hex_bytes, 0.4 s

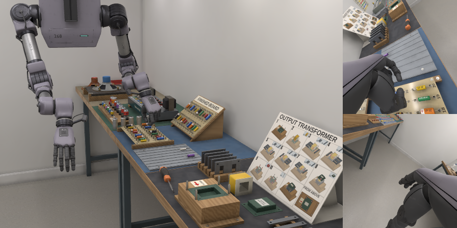R -387 615 1506, -1 100 0, 24 0 -97, 96, tips 15 -12 123, 26 105 124, 5 106 125, -16 106 122, -40 102 103. L -109 599 1973, -9 98 16, -63 -18 76, 5, tips 15 -32 108, 22 -61 110, 5 -43 73, -11 -41 65, -27 -38 59. Base. Camera 1516, 0 27 96, 100 -1 0

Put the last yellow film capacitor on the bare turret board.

8008008008008008000008008008008008008008008008008008008008008008005E27557A297C879584F1A800800800800800800800800800800800800800800800800800800
